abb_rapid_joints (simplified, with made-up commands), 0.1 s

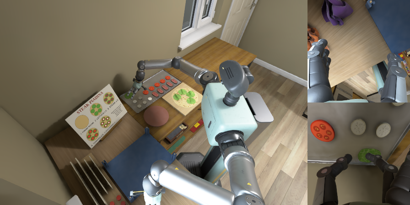R joints 61 64 -63 72 -74 -19 38, 579 -552 78, 21 -12 -97, 59 81 3, 29, tips 0 -24 145, 23 103 129, 0 23 147, -23 102 129. L joints -24 130 24 118 -67 29 -129, 450 367 296, 0 0 -100, 0 -100 0, 126, tips 0 76 145, 23 -74 147, 0 -74 147, -23 -74 147. Torso joints 802. Base. Camera 457 542 1216, -2 -64 -77, -100 3 1
T_ROB_R: MoveAbsJ [61.2,64.1,-63.4,71.8,-74.4,-19.1,37.8], v10, fine, tool0;
T_ROB_R: g_MoveTo 29.3;
T_ROB_R: Set_thumb [0.0,-24.3,144.9];
T_ROB_R: Set_index [23.0,102.7,129.1];
T_ROB_R: Set_middle [0.0,22.7,146.6];
T_ROB_R: Set_ring [-23.0,102.3,129.3];
T_ROB_L: MoveAbsJ [-24.0,130.3,24.4,117.6,-66.6,29.0,-129.1], v10, fine, tool0;
T_ROB_L: g_MoveTo 126.1;
T_ROB_L: Set_thumb [0.0,75.8,144.9];
T_ROB_L: Set_index [23.0,-74.1,146.5];
T_ROB_L: Set_middle [0.0,-74.1,146.5];
T_ROB_L: Set_ring [-23.0,-74.1,146.5];
Set_torso [801.9];
Set_base [0.0,0.0,0.0];

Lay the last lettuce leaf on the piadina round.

T_ROB_R: MoveAbsJ [65.4,56.5,-65.4,58.3,-71.4,-20.6,26.0], v600, fine, tool0;
T_ROB_R: g_MoveTo 29.8;
T_ROB_R: Set_thumb [0.0,-24.2,144.9];
T_ROB_R: Set_index [23.0,103.0,129.3];
T_ROB_R: Set_middle [0.0,23.0,146.5];
Set_base [-0.1,0.0,0.0];
